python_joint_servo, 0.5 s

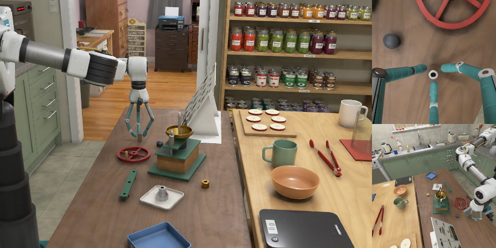R joints 76 1 -100 87 76 -79 -67, 503 169 39, 0 0 -100, -91 41 0, 30, tips 0 -21 200, 19 11 199, -19 11 199. Torso joints 475. Base. Camera 564 -1395 700, 8 93 -37, 100 -8 3
arm.servo_j([1.328, 0.009, -1.750, 1.510, 1.329, -1.385, -1.174])
arm.gripper.move(0.030)
arm.move_thumb(0.000, -0.021, 0.200)
arm.move_index(0.019, 0.011, 0.199)
arm.move_middle(-0.019, 0.011, 0.199)
torso.move(0.475)
base.move(0.000, 0.000, 0.000)

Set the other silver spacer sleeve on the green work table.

arm.servo_j([1.486, 0.081, -1.628, 1.640, 1.476, -1.512, -1.243])
arm.move_thumb(0.000, -0.021, 0.199)
arm.move_index(0.018, 0.010, 0.199)
arm.move_middle(-0.018, 0.011, 0.199)
